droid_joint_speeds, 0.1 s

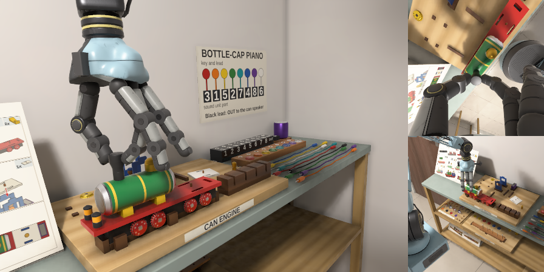R joints -59 50 -51 103 49 52 128, 670 265 179, 0 1 -100, -80 -61 -1, 18, tips 0 -21 175, 30 108 170, 0 20 177, -30 94 176. Torso joints 595. Camera 229 402 280, 80 -57 -19, -59 -81 -6

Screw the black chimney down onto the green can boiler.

[-0.04, 0.06, -0.08, -0.03, 0.04, 0.08, 0.43, 0.98, 0.000, 0.000, 0.000, 0.000, 0.000, 0.000, 0.000, 0.000, 0.000, 0.000, 0.000, 0.000, 0.000]
